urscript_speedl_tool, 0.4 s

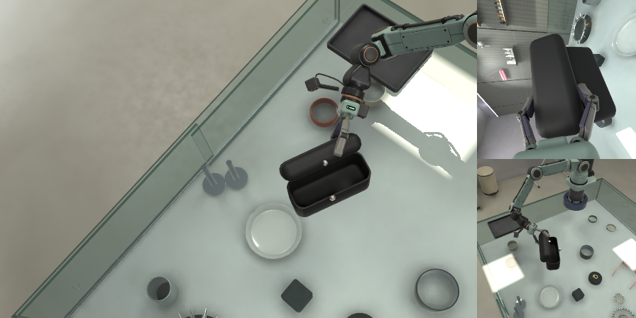R 23 1146 435, -35 28 -89, -16 92 35, 70. Camera 1256, -14 93 35, 99 15 0

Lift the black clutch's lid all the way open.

speedl(in_tool([0.018, 0.013, -0.016, 0.49, 0.00, 0.49]), a=5)
rq_move(90)
